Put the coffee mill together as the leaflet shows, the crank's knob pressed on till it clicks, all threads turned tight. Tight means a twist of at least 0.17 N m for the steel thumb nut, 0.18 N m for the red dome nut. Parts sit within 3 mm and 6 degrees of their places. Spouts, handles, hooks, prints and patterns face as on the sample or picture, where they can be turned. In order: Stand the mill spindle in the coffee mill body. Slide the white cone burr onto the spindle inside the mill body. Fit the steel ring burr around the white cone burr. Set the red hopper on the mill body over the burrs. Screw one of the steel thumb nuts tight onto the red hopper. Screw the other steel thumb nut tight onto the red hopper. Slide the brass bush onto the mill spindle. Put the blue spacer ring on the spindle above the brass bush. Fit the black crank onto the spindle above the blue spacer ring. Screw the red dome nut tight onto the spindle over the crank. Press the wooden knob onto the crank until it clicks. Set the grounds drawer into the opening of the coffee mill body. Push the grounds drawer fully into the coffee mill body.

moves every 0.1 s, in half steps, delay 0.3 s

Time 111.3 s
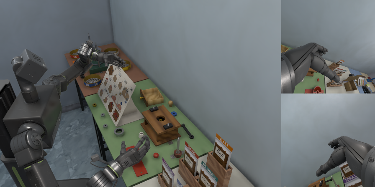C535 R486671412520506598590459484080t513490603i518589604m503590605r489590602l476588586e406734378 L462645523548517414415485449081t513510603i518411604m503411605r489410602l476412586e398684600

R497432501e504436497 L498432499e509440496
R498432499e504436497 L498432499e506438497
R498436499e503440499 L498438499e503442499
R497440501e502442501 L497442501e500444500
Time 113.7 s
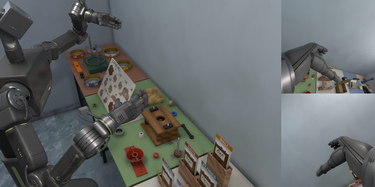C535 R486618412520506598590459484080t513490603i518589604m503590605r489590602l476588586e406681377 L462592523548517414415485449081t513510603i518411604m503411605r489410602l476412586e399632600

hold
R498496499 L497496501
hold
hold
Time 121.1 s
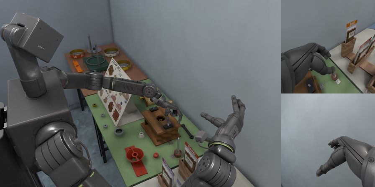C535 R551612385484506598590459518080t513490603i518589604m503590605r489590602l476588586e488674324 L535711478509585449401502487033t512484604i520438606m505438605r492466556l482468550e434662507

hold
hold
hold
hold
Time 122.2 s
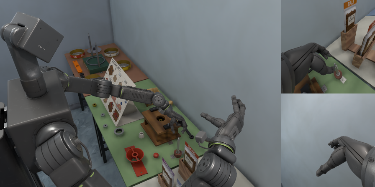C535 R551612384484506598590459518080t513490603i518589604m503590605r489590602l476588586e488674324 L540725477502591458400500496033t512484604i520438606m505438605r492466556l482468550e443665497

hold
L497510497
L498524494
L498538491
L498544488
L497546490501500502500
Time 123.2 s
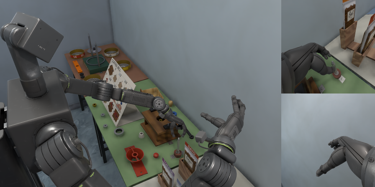C535 R551612384484506598590459518080t513490603i518589604m503590605r489590602l476588586e488674324 L540732476502591458400500496033t512484604i520438606m505438605r492466556l482468550e446668491

hold
hold
Lt500497500i500504499m500502500
Lt500495500i500506499m500504500
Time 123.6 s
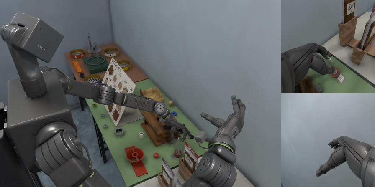C535 R551612384484506598590459518080t513490603i518589604m503590605r489590602l476588586e488674324 L540738475501591458400500496033t512484604i520438606m505438605r492466556l482468550e448669487

Li500505500m500504500
Lt500496500i500504500m500504500
Lt500497500i500504500m500504500
Lt500497500i500504500m500504500
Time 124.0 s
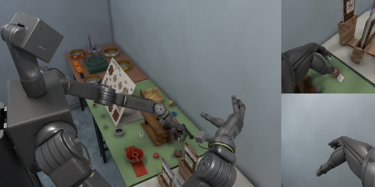C535 R551612384484506598590459518080t513490603i518589604m503590605r489590602l476588586e488674324 L540739474501591458400500496028t512482604i520441605m505440605r492466556l482468550e448669486

Lt500497500i500504500m500504500
Lt500497500i500504500m500504500
Lt500496500i500504500m500504500
Lt500496500i500504500m500504500
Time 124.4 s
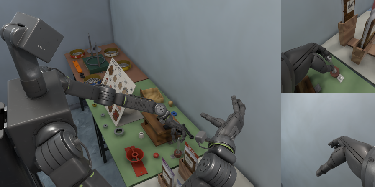C535 R551612384484506598590459518080t513490603i518589604m503590605r489590602l476588586e488674324 L540739474501591458400500496019t512477604i520446605m505445605r492466556l482468550e448669486

Lt500496500i500504500m500504500
Lt500496500i500505500m500504500
Lt500501500i500500499m500505500
Lt500498499i500501499m500501499
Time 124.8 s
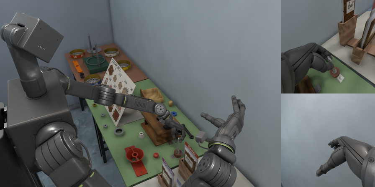C535 R551612384484506598590459518080t513490603i518589604m503590605r489590602l476588586e488674324 L540739474501591458400500496011t512473604i520451605m505449605r492466556l482468550e448669486

Lt501492498i499503499m500502499r500500499l501499499
Lt501487496i499505499m500502498r500500497l501500498
Lt501491498i499504499
Li499505498m500504498l500500498
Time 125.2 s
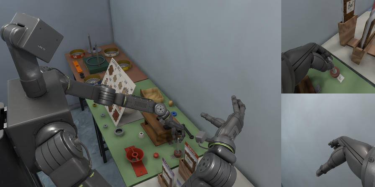C535 R551612384484506598590459518080t513490603i518589604m503590605r489590602l476588586e488674324 L540739474501591458400500496009t513473604i520452605m505452605r492466556l482468550e448669486

Lt501492498r500500498l500500498
Lr500500498
Lt501491497r500500498l501499498
Lr500500498
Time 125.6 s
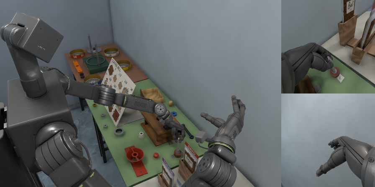C535 R551612384484506598590459518080t513490603i518589604m503590605r489590602l476588586e488674324 L540739474501591458400500496007t513471604i520453605m505452605r492466553l483467548e448669486

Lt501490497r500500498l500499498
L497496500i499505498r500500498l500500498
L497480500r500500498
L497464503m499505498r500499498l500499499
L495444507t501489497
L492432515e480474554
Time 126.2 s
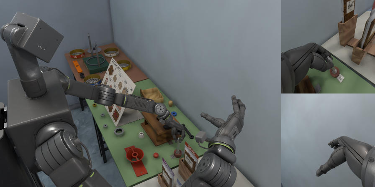C535 R551612384484506598590459518080t513490603i518589604m503590605r489590602l476588586e488674324 L540738474501591458400500496006t513471604i520453605m506452605r492467549l482466544e448669486

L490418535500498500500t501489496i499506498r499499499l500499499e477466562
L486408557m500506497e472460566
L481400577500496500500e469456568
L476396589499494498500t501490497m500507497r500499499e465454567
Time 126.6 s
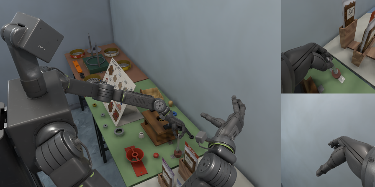C535 R551612384484506598590459518080t513490603i518589604m503590605r489590602l476588586e488674324 L540731476501591458400500496005t513470604i520453605m505451605r492466548l482465543e446668491

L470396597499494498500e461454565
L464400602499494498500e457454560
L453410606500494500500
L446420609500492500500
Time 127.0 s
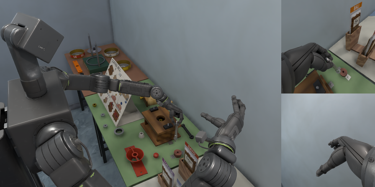C535 R551612384484506598590459518080t513490603i518589604m503590605r489590602l476588586e488674324 L538716487503591459400500493005t513470604i520454605m505452605r492465547l482465542e441661502

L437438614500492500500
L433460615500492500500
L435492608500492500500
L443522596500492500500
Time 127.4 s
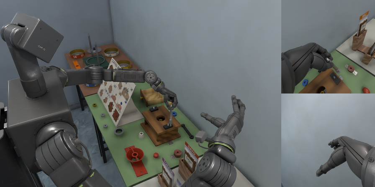C535 R551612385484506598590459518080t513490603i518589604m503590605r489590602l476588586e488674324 L531703504505591459401501490005t513470604i520454605m505452605r492464547l482465542e433655512

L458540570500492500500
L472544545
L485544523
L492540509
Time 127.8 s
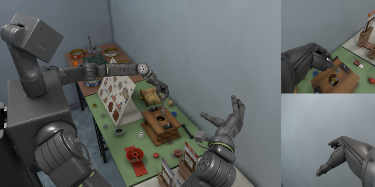C535 R551612385484506598590459518080t513490603i518589604m503590605r489590602l476588586e488674324 L522702520507591459401501485005t513470604i520454605m505452605r492464547l482465542e425653517

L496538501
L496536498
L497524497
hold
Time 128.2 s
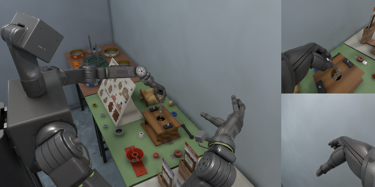C535 R551612385484506598590459518080t513490603i518589604m503590605r489590602l476588586e488674324 L520709525507591459401501483005t513470604i520454605m505452605r492464547l482465542e424655516

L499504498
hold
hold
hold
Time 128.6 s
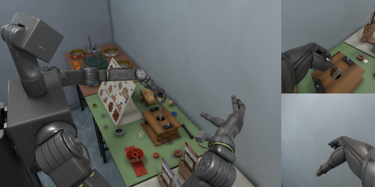C535 R551612385484506598590459518080t513490603i518589604m503590605r489590602l476588586e488674324 L520713524507591459401501484005t513470604i520454605m505452605r492464547l482465542e425657515

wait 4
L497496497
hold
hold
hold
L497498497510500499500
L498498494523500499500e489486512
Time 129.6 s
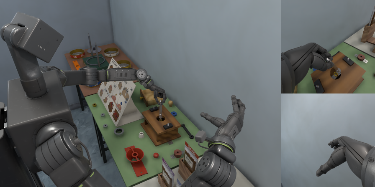C535 R551612385484506598590459518080t513490603i518589604m503590605r489590602l476588586e488674324 L520713524507591459401501483005t513470604i520454605m505452605r492464547l482465542e425658515

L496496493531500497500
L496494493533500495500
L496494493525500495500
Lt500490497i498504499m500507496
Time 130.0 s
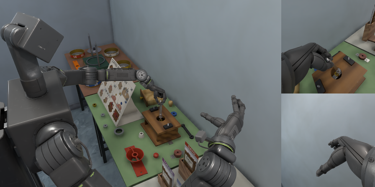C535 R551612385484506598590459518080t513490603i518589604m503590605r489590602l476588586e488674324 L520713524507593465401502483005t513470604i520454605m505452605r492464547l482465542e424657515

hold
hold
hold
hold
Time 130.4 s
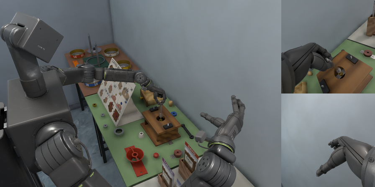C535 R551612385484506598590459518080t513490603i518589604m503590605r489590602l476588586e488674324 L520713524510597477402506484005t513470604i520454605m505452605r492464547l482465542e421655518

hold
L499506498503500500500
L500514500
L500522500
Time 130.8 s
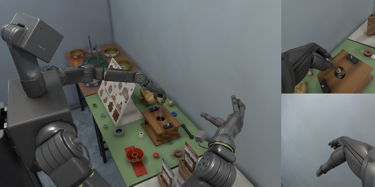C535 R551612385484506598590459518080t513490603i518589604m503590605r489590602l476588586e488674324 L520713524510597477402506484005t512470604i519454605m505452605r492464547l482465542e421655518

L500524500
L499526498
L499526498
L497524500503500500500
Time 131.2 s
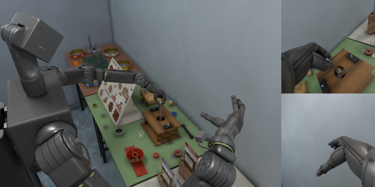C535 R551612385484506598590459518080t513490603i518589604m503590605r489590602l476588586e488674324 L520715524509597479401506484005t512470604i519454605m505452605r492464547l482465542e421656517

L497522500
L496516498
hold
L499502498500500500500t499490496
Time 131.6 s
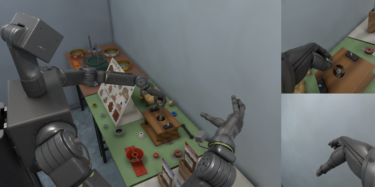C535 R551612385484506598590459518080t513490603i518589604m503590605r489590602l476588586e488674324 L520719524509597479401506484005t512470604i519454605m505452605r492464547l482465542e422658516

hold
hold
hold
hold
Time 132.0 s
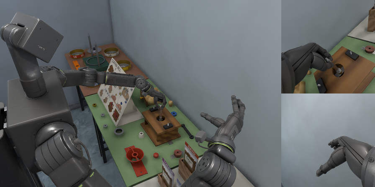C535 R551612385484506598590459518080t513490603i518589604m503590605r489590602l476588586e488674324 L520721524509597479401506484005t512470604i519454605m505452605r492464547l482465542e423658515

hold
Lt499492498i500503499m500505498
Lt500497499i500501499m500502499
Lt500501500i500499500m500499500
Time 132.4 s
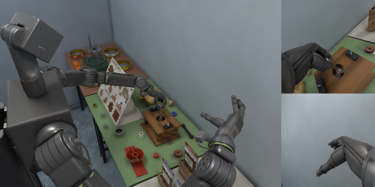C535 R551612385484506598590459518080t513490603i518589604m503590605r489590602l476588586e488674324 L520721524509597479401506484005t512470604i519454605m505452605r492464547l482465542e423658515

Lt500501500i499498500
Lt500502500i499498500m500498500
Lt500502500i500497500m500497500
Lt500506500i500493500m500494500r500501501l500501501
Li500492500m500494500r500502503l501502502
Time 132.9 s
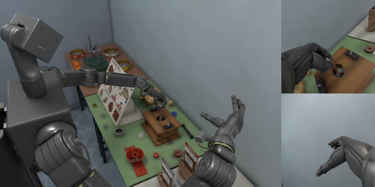C535 R551612385484506598590459518080t513490603i518589604m503590605r489590602l476588586e488674324 L520721524509597479401506484008t512472604i520453605m504451605r492464547l482465542e423658515

Lt501503500i500494500m501496500r500501505l500501503
Lr500501504l501502504
Li501499500l500501505
Lr500499503
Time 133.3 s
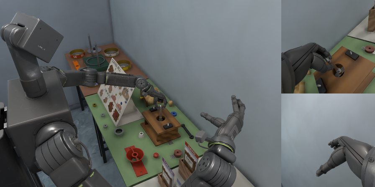C535 R551612385484506598590459518080t513490603i518589604m503590605r489590602l476588586e488674324 L520721524509597479401506484018t512477604i519447605m504445605r492465548l482466543e423659515

Lr500499503
hold
Ll500500501
Lr500501501
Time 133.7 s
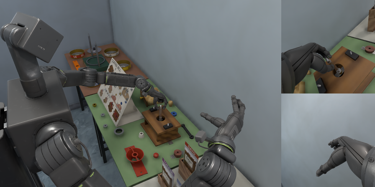C535 R551612385484506598590459518080t513490603i518589604m503590605r489590602l476588586e488674324 L520721524509597479401506484021t513477604i520444605m505444605r492466552l482467548e423659515

hold
hold
L497490500
L496476501
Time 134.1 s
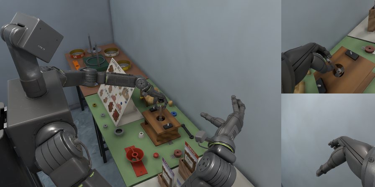C535 R551612385484506598590459518080t513490603i518589604m503590605r489590602l476588586e488674324 L520721524509597479401506484021t513477604i520444605m505444605r492466555l482467550e423659515

L495458504
L494444505
L494442505
L494448505
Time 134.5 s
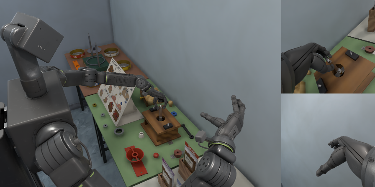C535 R551612385484506598590459518080t513490603i518589604m503590605r489590602l476588586e488674324 L520720524509597479401506484021t513477604i520444605m505444605r492466555l482467550e423658515

L495462504
hold
L497490500
hold
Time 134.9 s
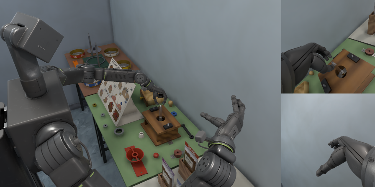C535 R551612385484506598590459518080t513490603i518589604m503590605r489590602l476588586e488674324 L519712525509597479401506484021t513477604i520444605m505444605r492466555l482467550e421655518

hold
hold
Lt500501501i500498501
Lt500508502i499490502m499506497
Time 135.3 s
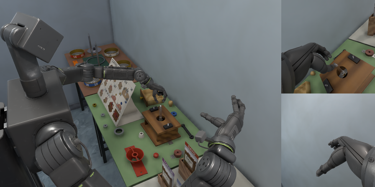C535 R551612385484506598590459518080t513490603i518589604m503590605r489590602l476588586e488674324 L519710525509597479401506484021t513477604i520444605m505444605r492466555l482467550e420654518

Lt500520502i497479502m499516482
Lt500528500i496473499m500520466
Lt500526497i495478496m499512464
Lm500504479
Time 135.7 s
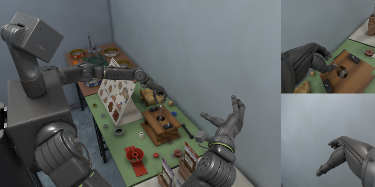C535 R551612385484506598590459518080t513490603i518589604m503590605r489590602l476588586e488674324 L519710525509597479401506484024t513479605i520440606m505445604r492466555l482467550e420654518

Li496495498m501501491
Lm501500496
hold
hold
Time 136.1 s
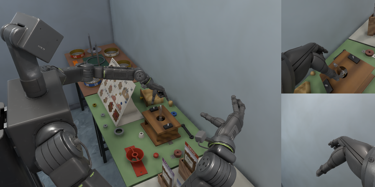C535 R551612385484506598590459518080t513490603i518589604m503590605r489590602l476588586e488674324 L519710525509597479401506484056t513508604i515415605m504463567r492466555l482467550e420654518

hold
hold
L480496488497492500500t500490501i500505501
L459494477493480498500t500484501i500511501
L431500462490468498500t500484501i500511501
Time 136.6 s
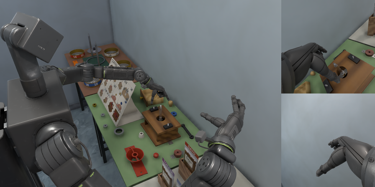C535 R551612385484506598590459518080t513490603i518589604m503590605r489590602l476588586e488674324 L519710525509597479401506484061t513511603i513411604m505463563r492466555l482467550e420654518

L407512450489460496500t500487500i500512500
L396534446486456496500t500494500i500506500
L396558446485452495500t500496500i500506500
L412586459485452495500i500501500e427534489
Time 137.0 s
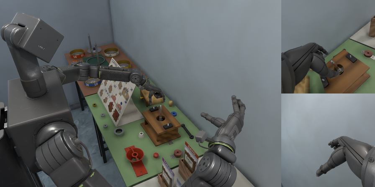C535 R551612385483506598590459518080t513490603i518589604m503590605r489590602l476588586e488674324 L513709522512597478404506473040t513495604i513422605m505463563r492466555l482467550e414653521

L428610472485450495500t500494500i500506500m500500499
L444628484485452495500t500499500i500503500
L452638493485452495500t500498500i500504500
L459642498486452496500t500502500i500501500
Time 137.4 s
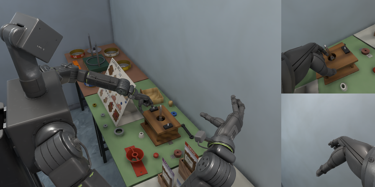C535 R551612385483506598590459518080t513490603i518589604m503590605r489590602l476588586e488674324 L499719515520595475414505450032t513490604i513429605m505463563r492466555l482467550e399655522

L460638500489454496500m500500501
L466618500490462498500
L473592499493470498500
L482558500496480498500
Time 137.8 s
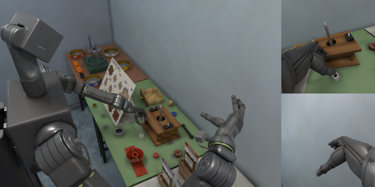C535 R551612385484506598590459518080t513490603i518589604m503590605r489590602l476588586e489674324 L492740514529592474429502429028t513489604i513432605m505463562r492466555l482467550e394667515

hold
hold
hold
hold
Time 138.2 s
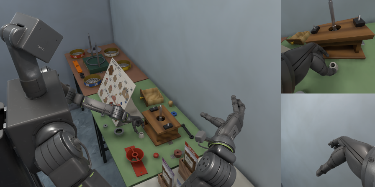C535 R551612385484506598590459518080t513490603i518589604m503590605r489590602l476588586e489674324 L488754514534591475441500419029t512489604i513432605m505463563r492466555l482467550e393678505

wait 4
L500498500
hold
hold
L500498500
hold
hold
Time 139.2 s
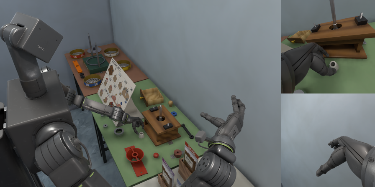C535 R551612385484506598590459518080t513490603i518589604m503590605r489590602l476588586e488674324 L488755514535591475442500418029t512489604i513432605m505463563r492466555l482467550e393679504

hold
L500512497
L502524496
L502534496
L503536495
L500526497
L500514497
